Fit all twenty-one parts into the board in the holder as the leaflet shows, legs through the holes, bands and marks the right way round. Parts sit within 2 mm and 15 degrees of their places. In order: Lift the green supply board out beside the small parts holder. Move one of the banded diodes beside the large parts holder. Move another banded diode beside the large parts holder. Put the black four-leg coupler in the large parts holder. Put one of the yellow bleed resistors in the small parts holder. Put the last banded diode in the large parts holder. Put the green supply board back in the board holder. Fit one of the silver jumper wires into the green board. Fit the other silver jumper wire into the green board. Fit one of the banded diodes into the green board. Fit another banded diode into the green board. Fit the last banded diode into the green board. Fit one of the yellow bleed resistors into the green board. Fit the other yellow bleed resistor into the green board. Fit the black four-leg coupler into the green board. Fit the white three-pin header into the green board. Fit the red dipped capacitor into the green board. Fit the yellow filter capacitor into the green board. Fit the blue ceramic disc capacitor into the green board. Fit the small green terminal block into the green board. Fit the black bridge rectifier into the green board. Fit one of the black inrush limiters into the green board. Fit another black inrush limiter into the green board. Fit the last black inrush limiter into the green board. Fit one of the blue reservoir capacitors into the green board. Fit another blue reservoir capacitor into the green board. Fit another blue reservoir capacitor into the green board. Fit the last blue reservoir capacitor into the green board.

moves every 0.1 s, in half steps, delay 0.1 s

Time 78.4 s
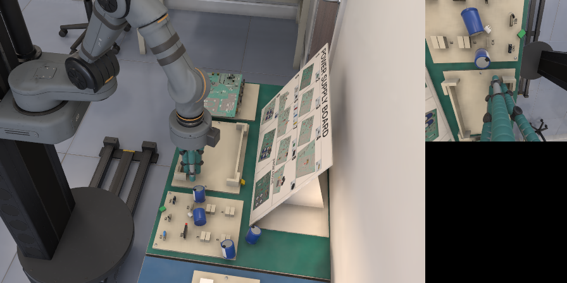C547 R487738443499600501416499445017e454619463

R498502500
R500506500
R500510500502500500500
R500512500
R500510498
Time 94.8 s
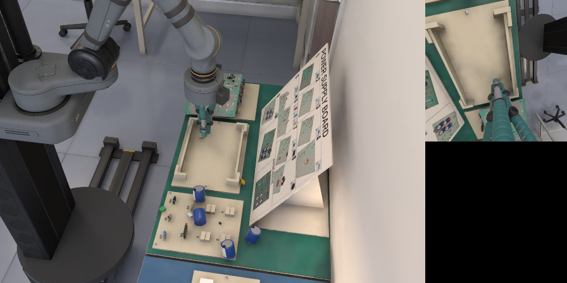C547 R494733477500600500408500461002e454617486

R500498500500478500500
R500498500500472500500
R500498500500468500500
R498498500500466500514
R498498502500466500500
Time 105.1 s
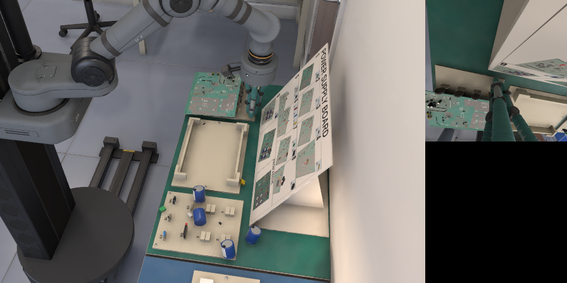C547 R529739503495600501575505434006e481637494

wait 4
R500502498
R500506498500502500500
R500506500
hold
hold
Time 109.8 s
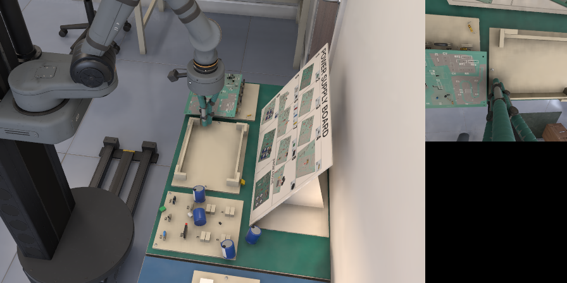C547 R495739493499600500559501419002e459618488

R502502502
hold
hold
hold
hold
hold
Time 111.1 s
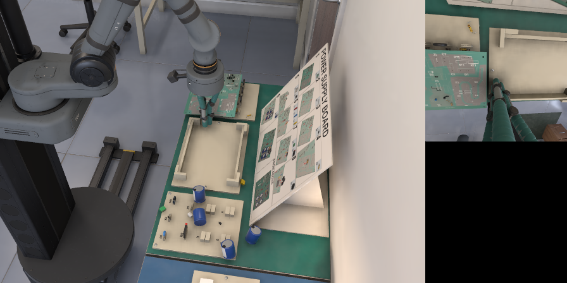C547 R495740493500600499559500419002e459619489

hold
hold
hold
hold
hold
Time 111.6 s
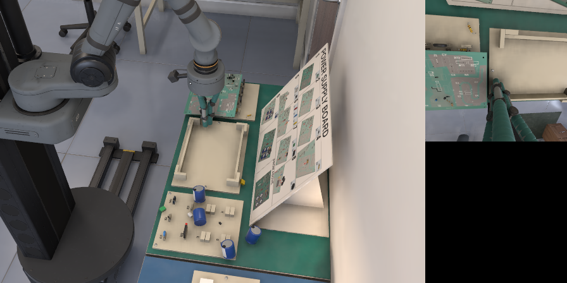C547 R495740493500600499559500419002e459619489

hold
R502502498
R503502494
R503502490
R503502490
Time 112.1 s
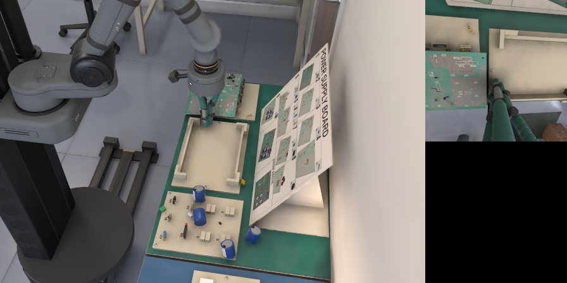C547 R496740492500600500559500419002e460619489

R503502490
R503502490
R503502490
R503502490
R503502494
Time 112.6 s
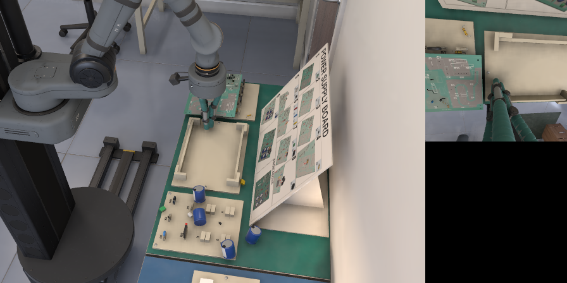C547 R496740490500600500559500419002e460619487

hold
R502502500500500500500
hold
hold
R500498500
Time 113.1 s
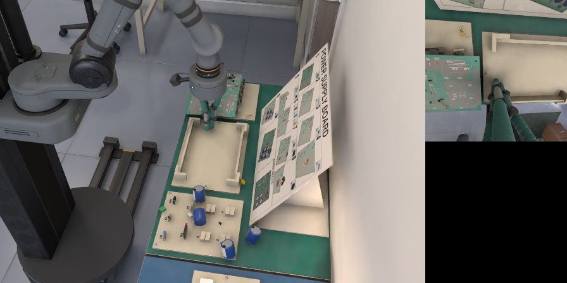C547 R497740489499600500559500419002e460619486

R500496500
R500494500
R502490500
R500488500
R500490500
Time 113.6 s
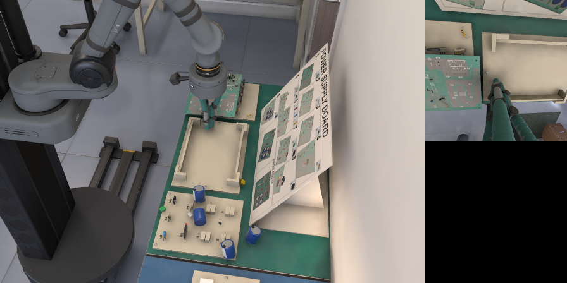C547 R497738489500600500559500419002e459619486

R500494500
hold
hold
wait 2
R500498500
R500494500
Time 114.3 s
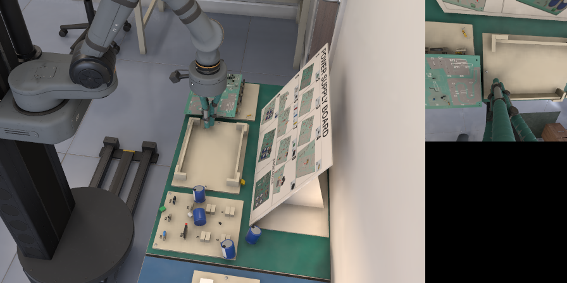C547 R497737489500600500559500419002e458618486

R500492500
R500490500
R500488500500502500500
R500484500500506500500
R500486500500512500500
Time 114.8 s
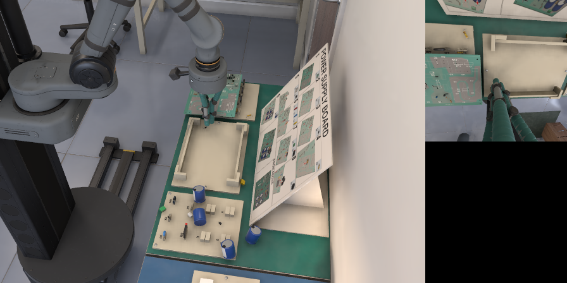C547 R497734489500600500558500418002e456617486

R500490500500518500500
R500492500500524500500
R500492498500528500527
R500494498500532500500
R500498498500534500500
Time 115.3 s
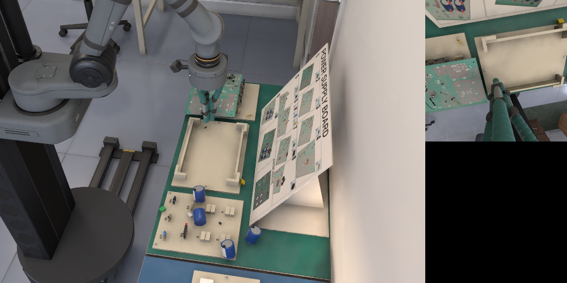C547 R497731488500600500539500408006e454616486

R500500498500536500500
R498500498500536500500
R498500498500536500500
R500500498500534500500
R500502500500532500500
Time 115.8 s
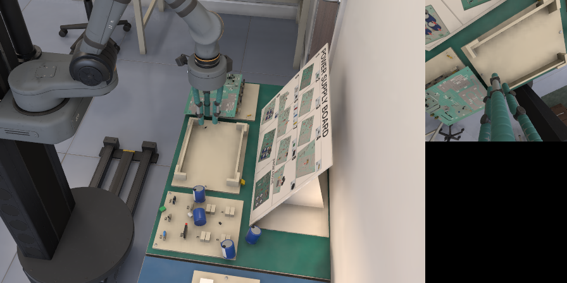C547 R496731488500600500505500400029e454616487

R500504500500530500500
R500506498500526500500
R500508498500522500500
R500510500500520500500
R498514502500516500500
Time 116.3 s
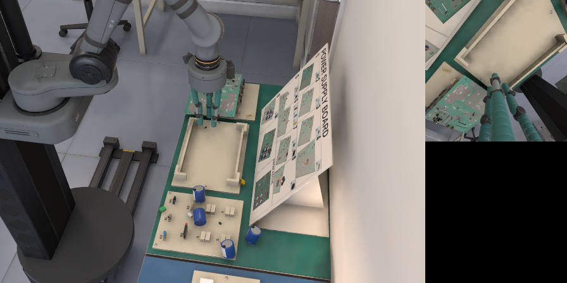C547 R496733488500600500480500402029e455616488

R500522500500508500500
R500528498
R500526500
R500518500
R500508500
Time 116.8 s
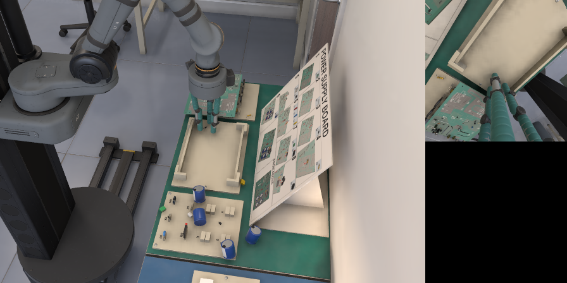C547 R496739488499600500474500403029e459619488

hold
hold
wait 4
R500502500
R500504502500498500500
R500506502500496500500
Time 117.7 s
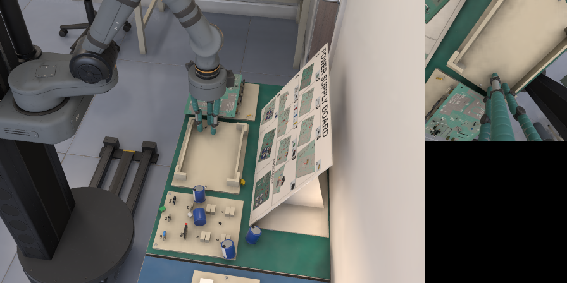C547 R496740488500600500475500403029e460619488

R500506502
R500500500500502500500
hold
hold
hold
hold
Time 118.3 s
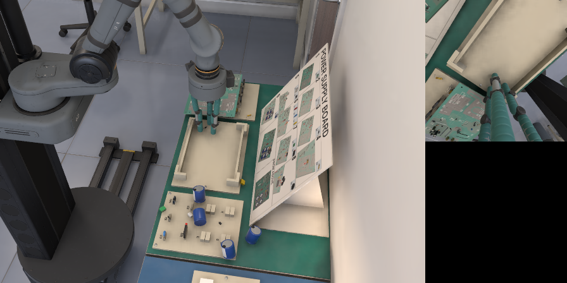C547 R496740488500600500475500403029e460619488

hold
R500502500501498504500
R500502500499498506500
hold
R498502500500500502500
hold
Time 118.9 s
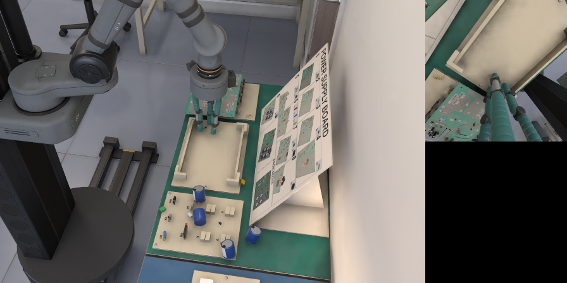C547 R496740488497600499476499403029e461620489

hold
R498502500500500502490
hold
hold
R498502500
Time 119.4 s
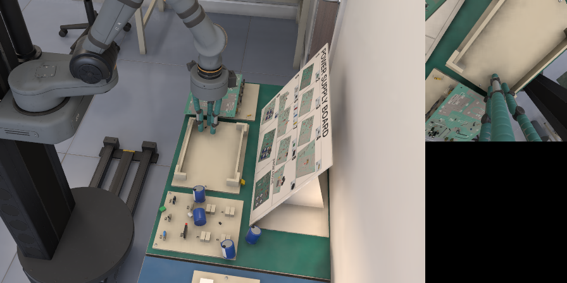C547 R496740488496600500476499403022e461620488

R500502500
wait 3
R500500500
hold
R502496500
R502494500
R500492500
R500490500
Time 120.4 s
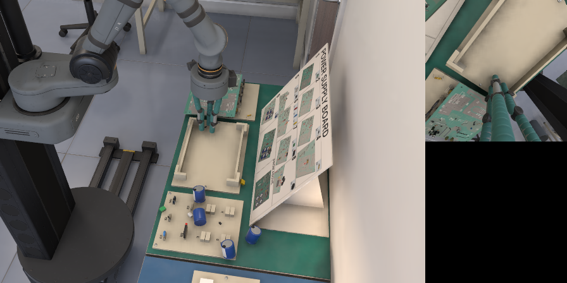C547 R496739488496600500476499403020e461620488

R500484500
R500474498
R497462494500498500500
R496454486500494500500
R493458461500490500500
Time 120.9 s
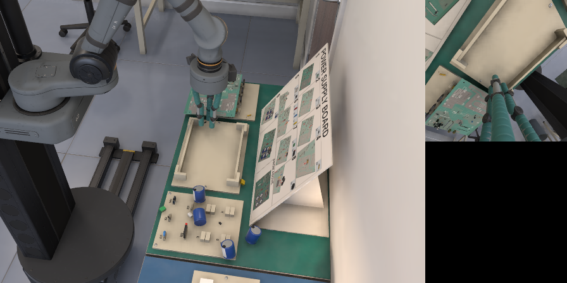C547 R496733487496600500476499403020e456617488

R489470435500486500500
R484486413500486502500
R481496404500486502500
R480500400500486500500
R480500398500486500500
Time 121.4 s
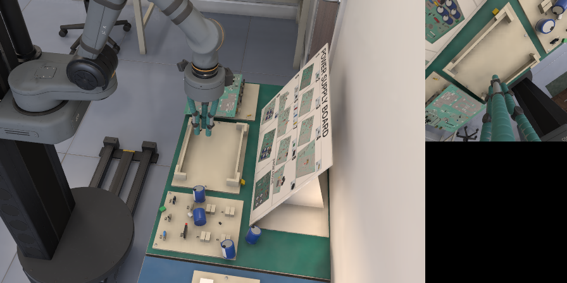C547 R493726469496600500488499401020e450615477

R480500400498486500500
R480502400498486500500
R480500400498486500500
R480500398500486500500
R480500398500486500500
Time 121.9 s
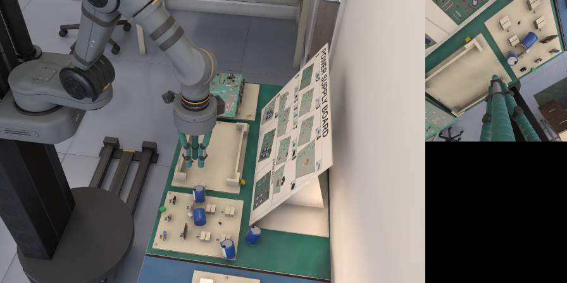C547 R488726441497600499502499400020e448616461

R480500398498486500500
R482500401498486500500
R483500405498488500500
R482500410498488500500
R482502416498488500500
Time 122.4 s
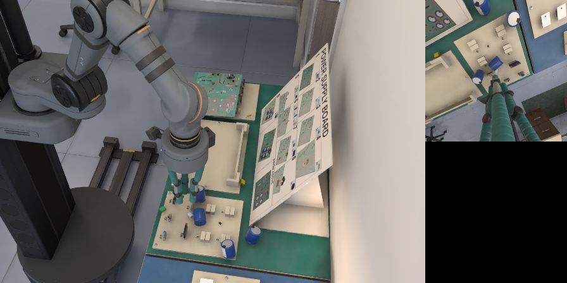C547 R484726413497600499515500401020e447619443

R486506425498488500500
R489512437498488500500
R494524454498488500500
R496534472500492500500
R498536488
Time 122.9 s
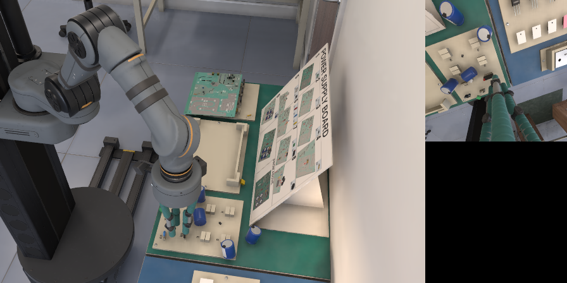C547 R480729394496600499527500404020e447624430

R500532498498498498500
R500524502
R500516502
R500508500
hold
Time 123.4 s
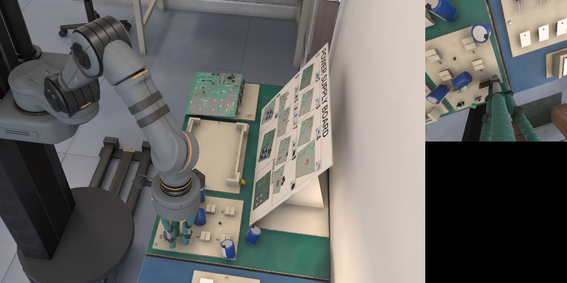C547 R480737393497600498529499404020e449627427

R500500500
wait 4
R500502500
R500506500502500502500
R500508500
R500508500
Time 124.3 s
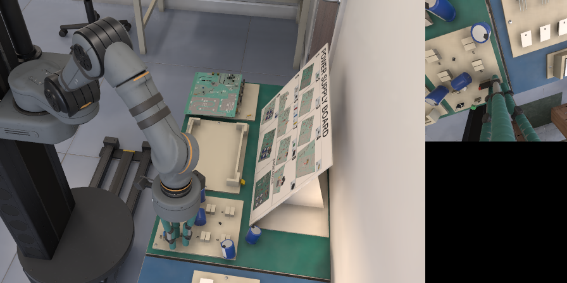C547 R480738393496600499529500404020e450628427

R500508500
R500506500
R500504500
hold
hold
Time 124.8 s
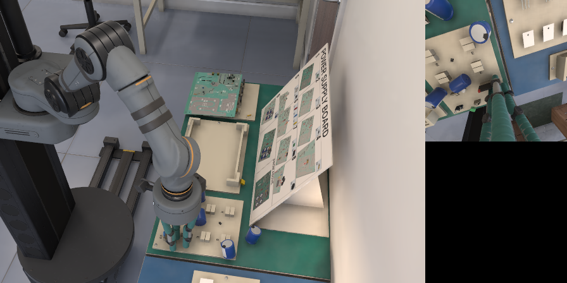C547 R480740392496600499529500404020e450629426

R500500500
hold
hold
R500500500500500500505
hold
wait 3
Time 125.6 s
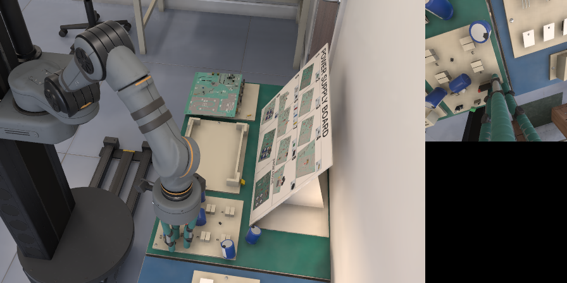C547 R480740393496600499529500404025e450629426

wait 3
R500498500
R500496500
R500492500
R500488500
R500482500
R500474500
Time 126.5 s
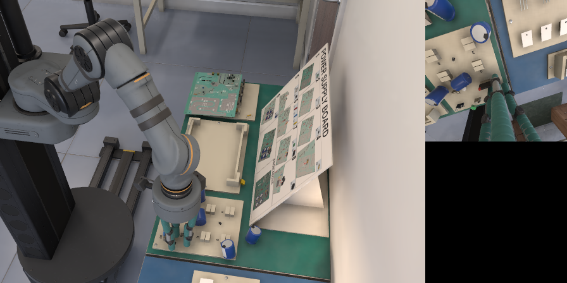C547 R480738393496600499529500404025e450628426

R500460500
R501450506500502500500
R506448529500504498500
R510456557500508498495
R513472581500510498500
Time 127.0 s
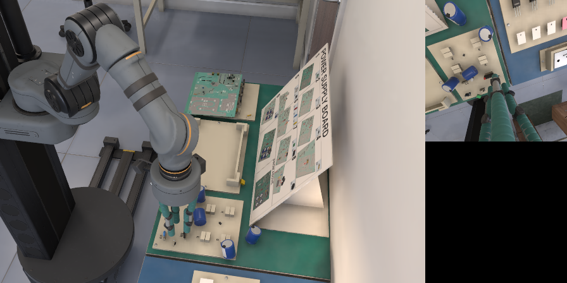C547 R481726397497600498526499404025e446623432

R517490595502510500500
R518500601502510500500
R518500602502508498500
R518500602502508498500
R518500602502508500500
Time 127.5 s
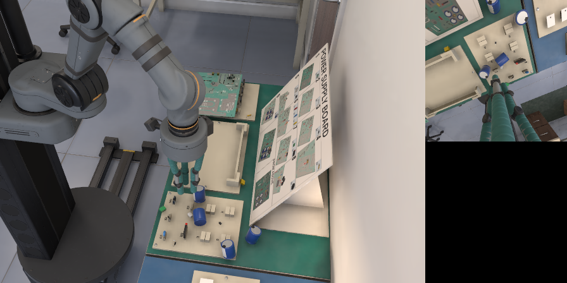C547 R485723424499600499518499402020e444616449

R518500601500508500500
R518500601500508498500
R516500603502508498500
R516500603502508498500
R518500602502508498500
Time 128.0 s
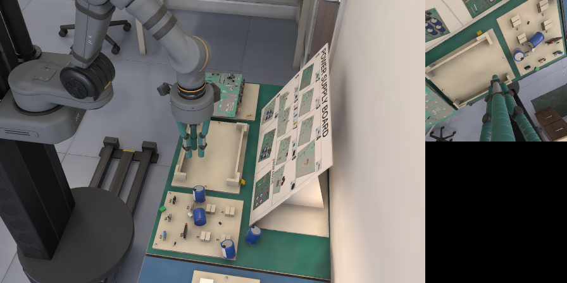C547 R489723452500600498509498400020e444613466

R518500602502508498500
R518500601502508500500
R520500600502506500500
R520500600502506498500
R518500602502508498500
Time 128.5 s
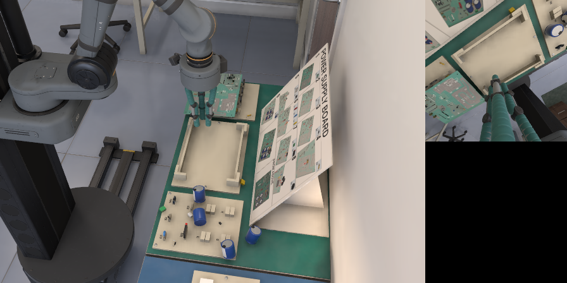C547 R493723480502600499502499400020e445613482

R516500603502508498500
R518500602502508498500
R518500601502508498500
R517502597502508498500
R516502591504508497500
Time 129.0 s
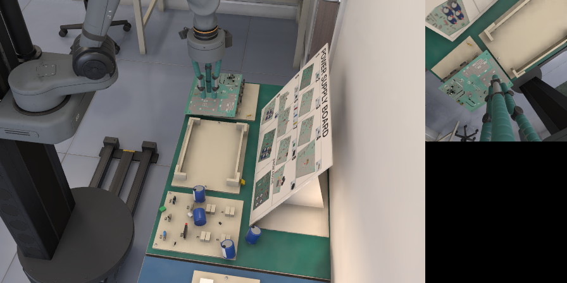C547 R498723509503600499494499400020e448614498

R515500583504506497500
R514502575502506498500
R513508567501508496500
R509518553501506496500
R507528537502506498500
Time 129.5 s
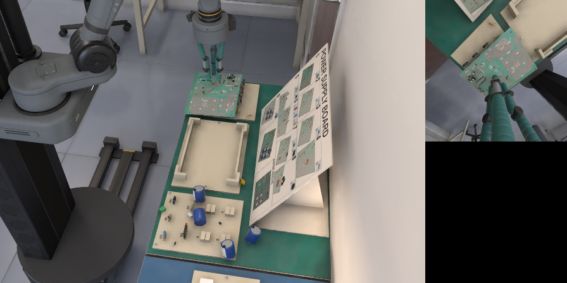C547 R501725530505600499487500401020e451617510

R505532520
R501530506
R500524498
R500516498
R500508500
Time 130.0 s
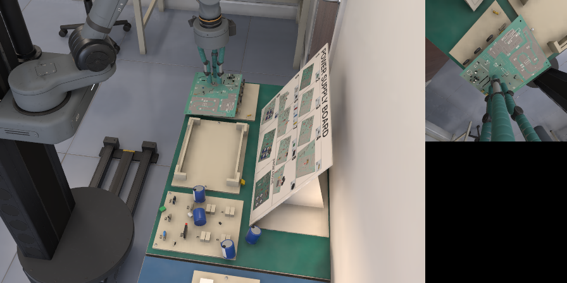C547 R501732533506600500485501401020e455620515

R500502500
hold
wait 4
R500504500498502500500
R500510498
R500512500
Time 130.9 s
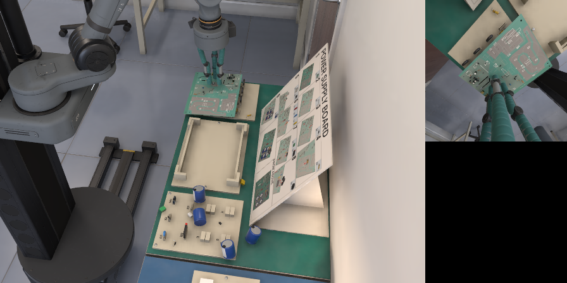C547 R501733533506600499484500401020e456621516

R500510500
R500508500
R500506500
R500504500
hold
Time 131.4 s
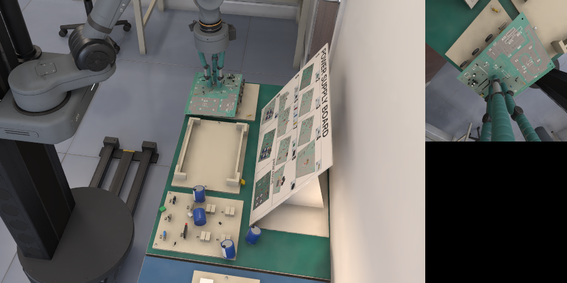C547 R501736533506600499484500401020e458622516

hold
R500500500500500500488
hold
hold
hold
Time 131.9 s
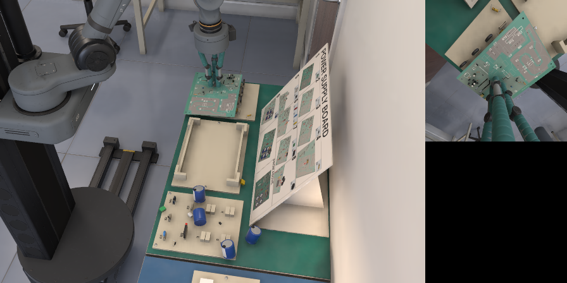C547 R501736533506600499484500401012e458622516

hold
R500500500500500500495
R500500500500500500504
hold
hold
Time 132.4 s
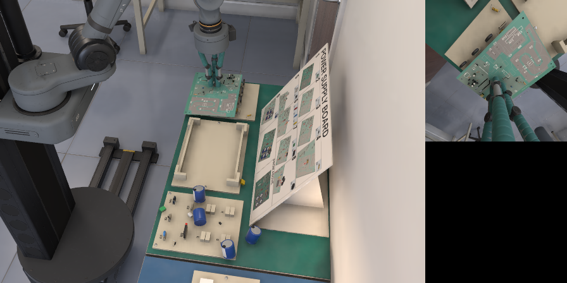C547 R501736533506600499484500401011e458622516

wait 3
R500498500
R500496500
R500496500
R500494500
R500484500
R500476498
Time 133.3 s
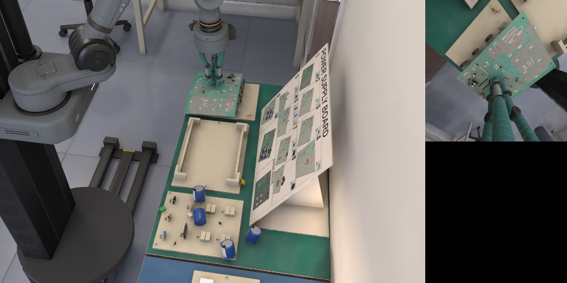C547 R501735533506600499484500401011e457621516

R499474490
R499476478
R501484460498500502500
R498494444
R499498432
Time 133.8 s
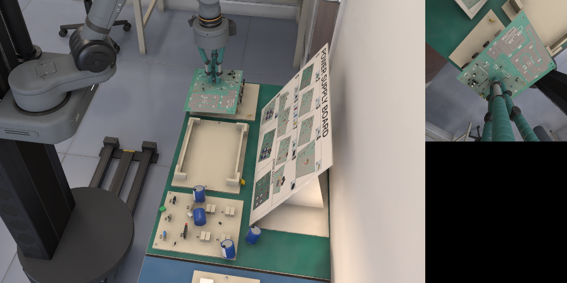C547 R501729528505600499484500401011e454619512

R498498426
R495500420498500502500
R497500418
R497500420498500502500
R498500424
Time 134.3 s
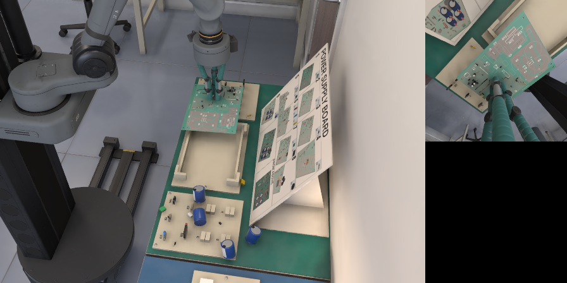C547 R501729508504600498484499401011e454617500

R496500430
R497500436498500502500
R498500442
R499500448
R499500452498502500500
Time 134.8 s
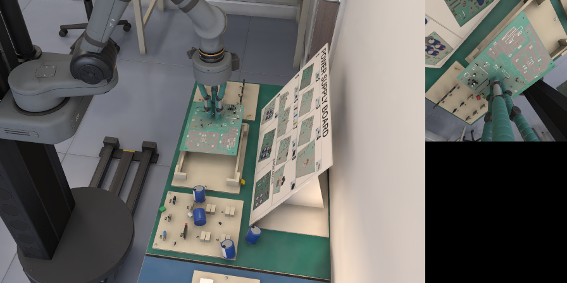C547 R501729489503600498484499401011e454616489

R498500456
R499500462498500500500
R499502466
R499506476498500500500
R500510482
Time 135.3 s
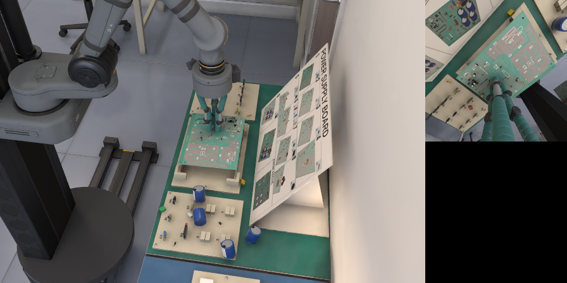C547 R501730477503600497484498401011e455616482

R501512490
R500510498
hold
hold
R500500500
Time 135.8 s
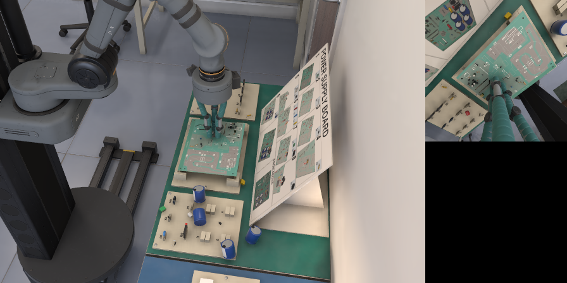C547 R501732475503600497484497401011e456617481

hold
hold
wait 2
R500500500500500502500
R500504500500498502500
R500506500
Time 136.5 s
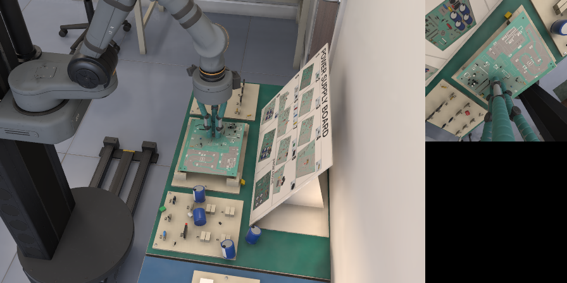C547 R501732475502600497484497401011e457617481

R500504500
R500502500
R500502500
R500502500
hold
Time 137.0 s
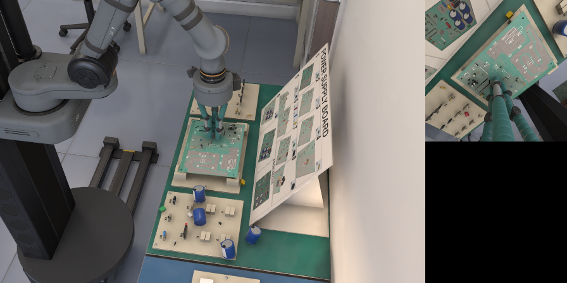C547 R501734475502600497485497401011e458618481

R500500502
R501500504
hold
R500500502502500500500
R500500500504500499500
R500502500504500499500
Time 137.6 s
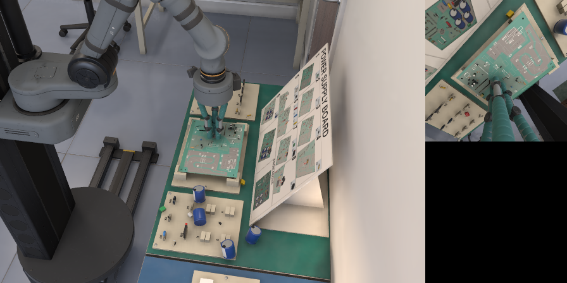C547 R501734475502600497485498401011e458618481

R498502500
R496500501
hold
R498500498
R498500498
